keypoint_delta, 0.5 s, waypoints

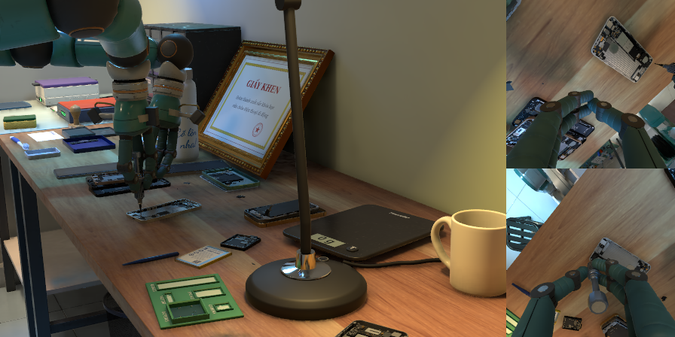R -209 316 1167, 1 100 0, 27 0 96, 4, tips 0 -11 145, 12 10 146, -12 11 146. L -202 335 1324, -20 95 -24, -33 -29 -90, 0, tips 0 4 144, 12 -4 146, -12 -5 146. Base. Camera 391, -1 25 97, 100 2 0

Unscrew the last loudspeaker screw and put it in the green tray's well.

R498500502496500507504500493t500521489i500484493m500483492 L500499500t500499500i500502500m500501500 B501500500
